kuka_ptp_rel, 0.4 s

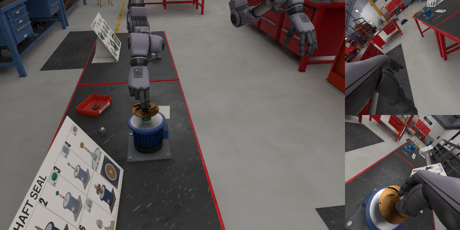R joints 10 5 89 -4 -63 14, 540 -326 1019, -1 0 -100, 97 -22 -1, 19, tips 15 30 124, 22 64 125, 5 64 125, -12 43 56, -28 40 50. L joints 14 12 109 11 -86 4, 532 326 1150, 0 0 -100, -100 0 0, 96, tips 15 12 123, 26 -105 124, 5 -106 125, -16 -106 122, -40 -102 103. Torso joints 699. Base. Camera 1353 -480 1520, -79 25 -56, 31 95 -1

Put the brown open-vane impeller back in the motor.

R: PTP_REL {A1 -0.07, A2 -0.02, A3 -0.32, A4 -0.03, A5 0.36, A6 0.03}
R: GRIP(21.7)
R: SET_thumb({thumb_x -5.0, thumb_y -35.1, thumb_z 15.1})
R: SET_index({index_x 2.0, index_y 20.0, index_z 7.0})
R: SET_middle({middle_x 0.0, middle_y 18.7, middle_z 8.7})
L: PTP_REL {A1 -0.05, A2 0.04, A3 0.07, A4 0.03, A5 -0.03, A6 0.02}
